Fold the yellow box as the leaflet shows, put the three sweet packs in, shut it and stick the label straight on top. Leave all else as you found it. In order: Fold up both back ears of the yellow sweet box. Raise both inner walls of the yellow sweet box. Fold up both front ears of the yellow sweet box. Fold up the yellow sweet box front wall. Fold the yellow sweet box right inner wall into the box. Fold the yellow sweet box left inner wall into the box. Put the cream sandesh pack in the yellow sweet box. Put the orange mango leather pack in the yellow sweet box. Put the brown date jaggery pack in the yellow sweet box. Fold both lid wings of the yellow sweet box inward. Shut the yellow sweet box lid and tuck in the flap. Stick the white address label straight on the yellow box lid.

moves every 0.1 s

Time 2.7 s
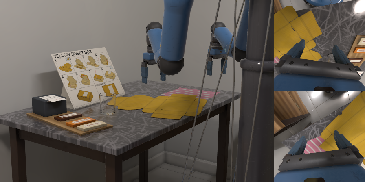C512 R603586784500600500419500441094e617548708 L519583714500600500419500441094e531550639

hold
B501497501
B505488504
B510477508
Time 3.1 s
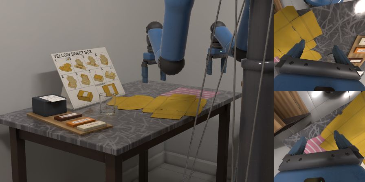C512 R603585787500600501420500441094e617548710 L519583715500600501420501440094e532550640

B516466512
B520457515
B523449518
B525445519
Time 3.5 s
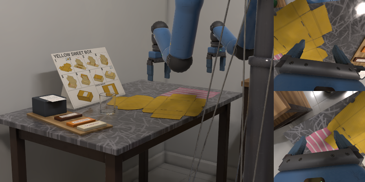C512 R606586807500600500423500437094e623548729 L526583732500600501423500437094e541550655

B526443520
B525443520
B524446520
B523451518
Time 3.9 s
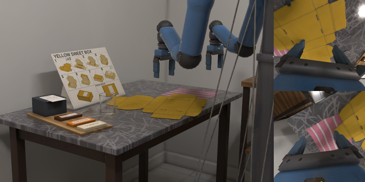C512 R608586832500600500427500432094e630548755 L533583752500600500427500432094e553550676

B520457515
B515465512
B511476509
B506487505
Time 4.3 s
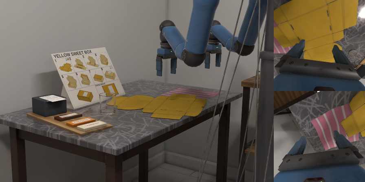C512 R608587846500600499429499430094e633548772 L536583764500600500429500429094e559550690

hold
hold
hold
hold
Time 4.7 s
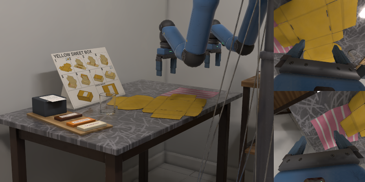C512 R608586845500600500429500430094e634548772 L536583762500600501429501429094e560550691

hold
hold
hold
R500499499
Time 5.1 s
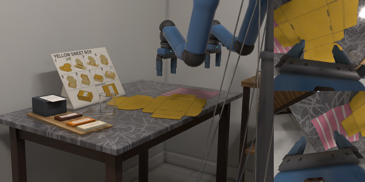C512 R608586846500600500429500430094e634548772 L536583763500600500429500429094e560550691

hold
hold
R491505498503495502476 L498505500504499501476
R480511495506491503500 L496512499507499502500
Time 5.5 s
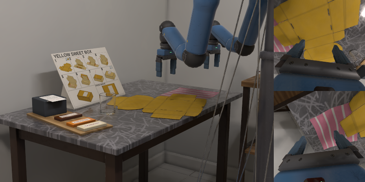C512 R605588845498600503433501426094e634548771 L535585763499600504430502429094e560551689

R467516488506488504500 L492520494509497503500
R456519482505487503500 L488524490510493503500
R451519478501489501500 L485523484505489501500
R450518476498491499500 L484520479500487498500
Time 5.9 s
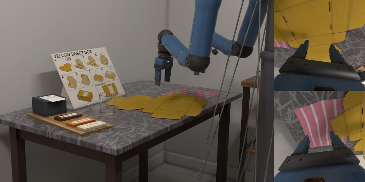C512 R586596837495600506446502416070e630550765 L530595758495599513439508421070e563554679

R449518477497493498500 L483520478497486497500
R449518477496493498500 L483520477496486496500
R449516476496493499500 L483518477496486496500
R449515475497493499500 L483518476496487497500
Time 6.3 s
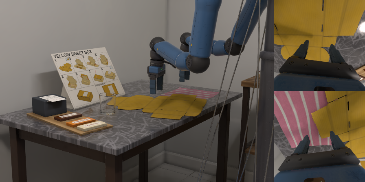C512 R563604826497600501456499410070e620547767 L522603748499600507458506410070e562554675

R450515475497492500500 L483518476497489498500
R450515475497490500500 L484519477499491498500
R454518477497491500500 L486522481500493499500
R460521481498492500500 L490524486499495499500
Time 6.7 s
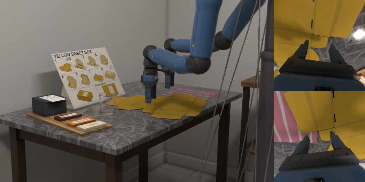C512 R542612816499600496468496405070e607540769 L516613738501600505470506405070e563555671

R475521488499495501500 L495520493499497499500
R489518495499498501500 L498514498
R498510499 L500507500
R500502500
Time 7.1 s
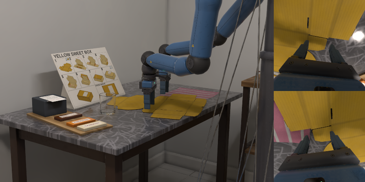C512 R537618813499600495472495404070e600535771 L515618737502600505472505404070e562555671

hold
hold
R498510497 L500509502
R496519495 L499518504
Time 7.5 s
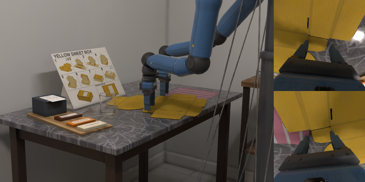C512 R537620813498600495471495404070e599535772 L515620738502600505472505404070e562555671

R496516496 L500516505
R498509496 L501509504
R498503494 L502503506501500501500
R499502490 L503500509
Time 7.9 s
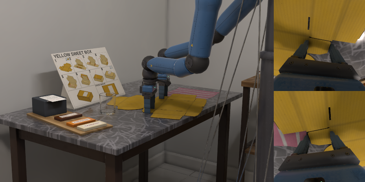C512 R536624811499600496471496404070e596533772 L515624739501600505472505404071e561554673

R499496492499499500500 L502495508
R499489494 L501487507
R498483491 L502481510
R498481487 L503479512
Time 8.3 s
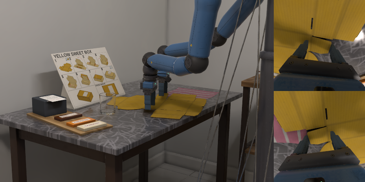C512 R535618809499600497472497404072e599536769 L515619741501600503472503404073e561554674

R497482483 L504479515502500499500
R497487484 L504484515
R501501498 L500498502
R505515512 L496511488
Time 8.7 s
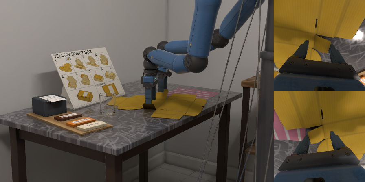C512 R535615808499600497472497404070e601538767 L516615743501600504472504404070e560554675

R506522516 L495520484
R504522512 L497523488
R501517503 L500517496
R499508496 L502508503
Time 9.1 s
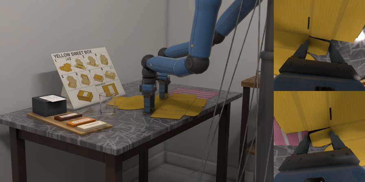C512 R536623811499600495472495404070e597533772 L515623739502600505472505404070e561554672

R498496492 L502497508
R497487490 L503487510
R497481489 L503480511
R497479487500500500491 L504478512501500500491
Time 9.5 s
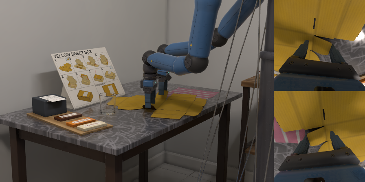C512 R535617807498600496472496404071e600537768 L516617743501600505472505404070e561554674

R497482486 L504481513
R497485487499500500480 L504484513500500500480
R496488487 L503487514
R496493488500500500462 L504493513500500500479
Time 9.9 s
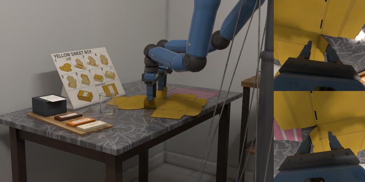C512 R533611802498600495472495404051e602540764 L518611749501600505472505404044e559553678

R497499489 L503499510
R498503491499500500500 L503503509501500500500
R497503489495500501500 L503503511505500498500
R496502486491500503500 L504502513509500497500
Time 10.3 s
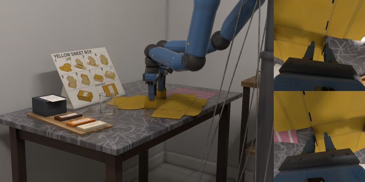C512 R532611797497600491472490405032e602540763 L519611754503599510472510405033e559553680

R495504484488500504500 L505504516512500497500
R494507481487500504500 L506507519513500496500
R495512482488500503500 L505512518511500497500
R496516485491500502500 L504516515509500498500
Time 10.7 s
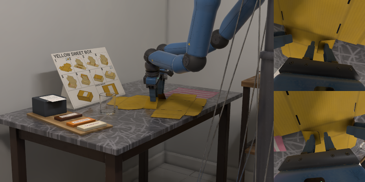C512 R530616789492596473473472408032e600539765 L521616761507596526473527408032e559553678

R497516491495500502500 L503516509506500498500
R498513496498500501500 L501514503
R500510498 L500510501
R500507499 L500507501
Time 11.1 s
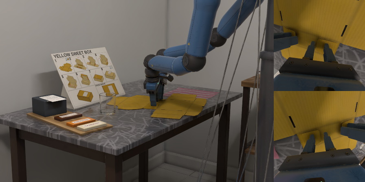C512 R529621787491595470473469409032e598536766 L522621763509595530473531409032e559553679

R500505499 L500505501
R500505500 L500504500
R501497502501500499500 L499496497499500500500
R503486506502500499500 L499485493497500500500
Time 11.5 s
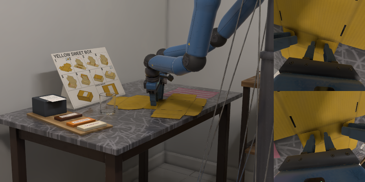C512 R529620788492596472473471408032e598537766 L522620762508595529473530408032e559553678

R507470513504500499500 L499469486495500501500
R514460517507500498538 L502460478493500503538
R526466519509500497500 L511467469491500503500
R537479521509500497500 L519479462491500502500
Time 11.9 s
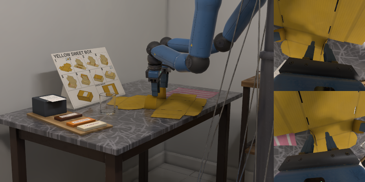C512 R537605796495598483472482406048e606542763 L524605751505598518472519406032e562554674

R542492525508500497500 L522492457491500502500
R543502528507500498500 L522502454492500502500
R540510533506500498500 L516510451494500502500
R535515538504500498500 L508516448496500501500
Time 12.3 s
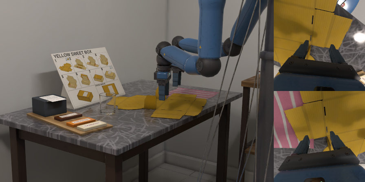C512 R555607809497600492472492404070e617547761 L532607731502600509472509404070e571555659

R529520539503500499500 L503520451497500500500
R524523537503500499500 L501523456497500501500
R515521528 L499522469
R508517517 L498518482
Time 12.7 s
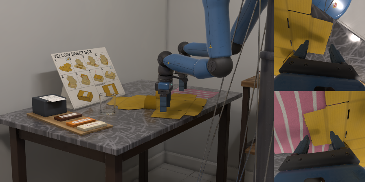C512 R564616823498600494472494404070e618546767 L532616714501600506472506404070e580554648

R503510507 L498510492
hold
R500500500
hold
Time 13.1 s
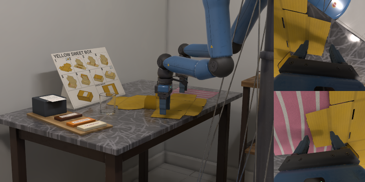C512 R565618824498600495472495404070e618545769 L532618713501600505472505404070e581553647

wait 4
R500499500
hold
hold
hold
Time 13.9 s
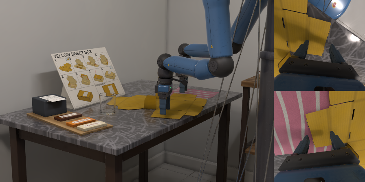C512 R565618824498600495472495404070e618545769 L532618713501600505472505404070e581553647

R499508499 L501509504499500499500
R499516498 L502517508
R499515498 L501515507
R499510497 L501510504
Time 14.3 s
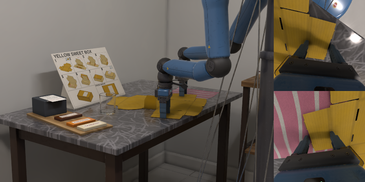C512 R564624824499600495472495404070e617545769 L532624715502600504472505404070e579554649

R498504495 L502505505
R498500492 L502500506
R499495494 L502494506
R499489496 L501486505
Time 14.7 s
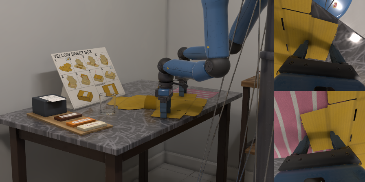C512 R564622822499600496471496404072e618546768 L533623717501600503472504404072e578554650

R499485494 L501482507
R498484492 L502482508
R498485490 L502483509
R498487489 L502485510
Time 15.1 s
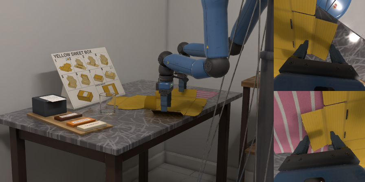C512 R563615820499600497472496404072e619547766 L533615719501600503472503404072e577554650

R497489488 L503487512
R497492489 L503490511
R501502499 L499500500
R504513510 L496512488
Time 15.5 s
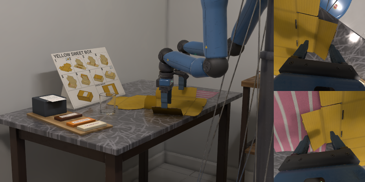C512 R563613819499600496471496404071e619547764 L534613720501600503472504404071e576554651

R505520515 L495519485
R504521514 L496520487
R502517507 L498518493
R500511499 L501514499
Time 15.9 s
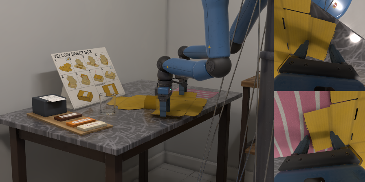C512 R564622824499600495472495404070e617545769 L532622715502600504472505404070e579554649

R499506494 L502507505
R498501492 L502500508
R498491493 L502490506
R498482494 L501481505
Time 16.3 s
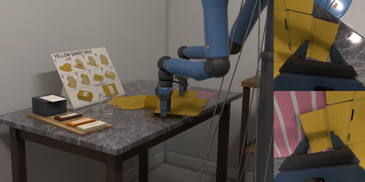C512 R563620821499600495471495404071e618546767 L533620717502600504472504404071e578554650

R497475491 L502473509
R496470486 L504469514
R495468481 L506467519
R494468478 L506467522
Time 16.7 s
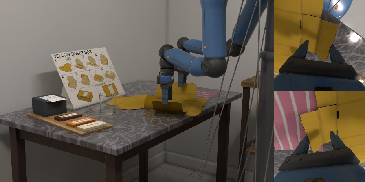C512 R562607815498600496472495404071e620548763 L535607724502600504472505404071e575555652

R493470473 L507469527
R492476474 L508475527
R499497495 L502496505
R506518519 L494518480
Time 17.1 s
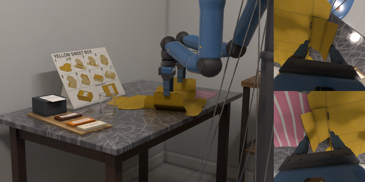C512 R560602810499600495472495404070e621549759 L536602729502600504472504404071e571555658

R508526527 L492527472
R507525525 L493525476
R506518521 L494517480
R507509517 L496509482
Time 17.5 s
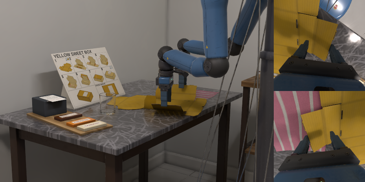C512 R563611820499600495472494404070e619547765 L533611719502600505472505404070e577554651

R511500508501500501500 L505501487500500501500
R518494499501500502500 L516495492501500502500
R528491489501500502500 L530491493501500503500
R536491482501500502500 L540490494501500503500
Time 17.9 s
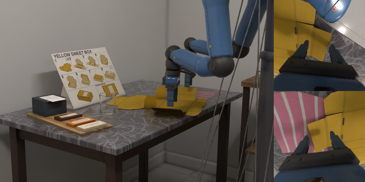C512 R573609818496600496472495404070e625550761 L543609715499600506472505404070e580553643

R537497474 L545496501
R533504468500500499500 L544504509500500499500
R523514467499500498500 L537514516499500497500
R513522471499500498500 L527522519499500497500
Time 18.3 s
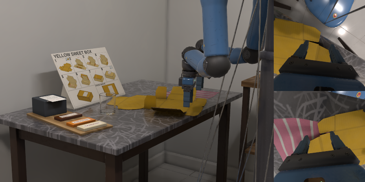C512 R585612805497600496472495404070e638554747 L560612719499600505472505404070e574552637

R505523479499500498500 L516522517500500497500
R500519487499500498500 L507518512
R499510494 L502510506500500499500
R499503498 L501503502
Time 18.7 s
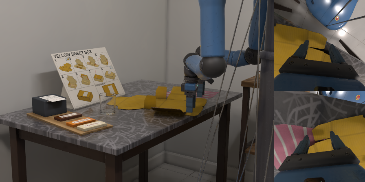C512 R586619800499600495472495404070e640555744 L563618723501600505472505404070e572553641

hold
R500499500
hold
hold
R500508497 L501509503
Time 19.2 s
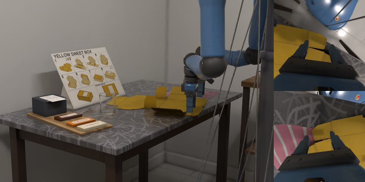C512 R586619800499600495472495404070e640555744 L563618724502600505472505404070e572553642

R500515494 L502517505
R500514494 L502515505
R499508496 L501509504
R498503494 L502504506
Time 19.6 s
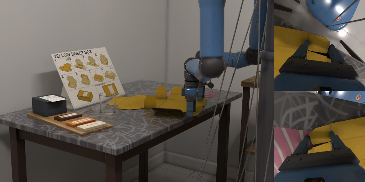C512 R585624798499600495472495404070e641555743 L564624725502600505472505404070e571554644

R498500491 L503500508
R498495493 L503494509
R499489494 L502487508
R498484492 L502481510
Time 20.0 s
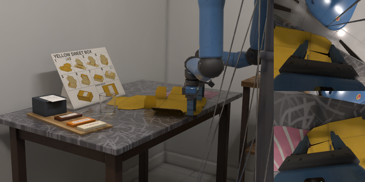C512 R585621796499600497471496404072e642555742 L564622727501600503472503404073e571554646

R498482488 L503479512
R497483485 L504480516
R497487486 L504484516
R501500499 L500496504
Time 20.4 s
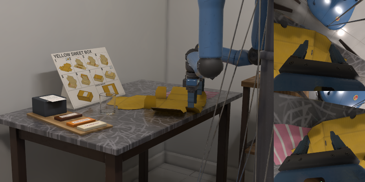C512 R584613792499600497472497404071e643555740 L565614730501600503472503404072e570554649

R505512515 L496510488
R505519518 L495519482
R503522512 L496522487
R501516503 L499518496
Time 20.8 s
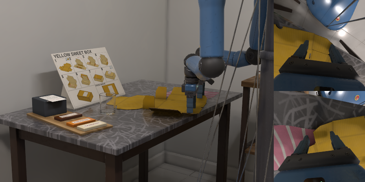C512 R585621798499600495472495404070e641555743 L564621725502600505472505404070e571554644

R499507496 L502509504
R498497492 L503497509
R498488491 L503487510
R497482489 L503480511
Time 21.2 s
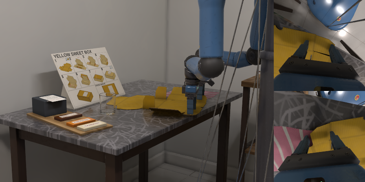C512 R585620795499600495472495404070e642555742 L565621728502600505472505404070e571554646

R497479488500500500492 L503479511500500500492
R497480488 L503481511
R496484488500500500480 L504483512500500500480
R496489488 L504488512
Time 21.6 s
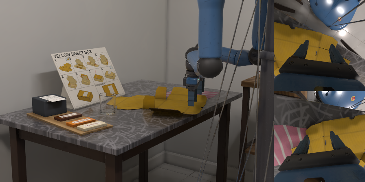C512 R583613791499600495472495404070e644555740 L566613732501600505472505404070e570555650

R496493488500500500462 L503493512500500500462
R497499490 L503499511
R498503491499500500500 L503503510501500499500
R497503489495500501500 L503503510505500498500
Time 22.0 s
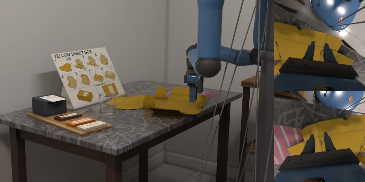C512 R582611785499600495472495404032e645555738 L568611738502600505472506404032e570555655

R496502486491500503500 L504501513509500498500
R495503483488500504500 L505503516512500497500
R495507481487500504500 L506508518513500496500
R495512483489500503500 L505513517511500497500
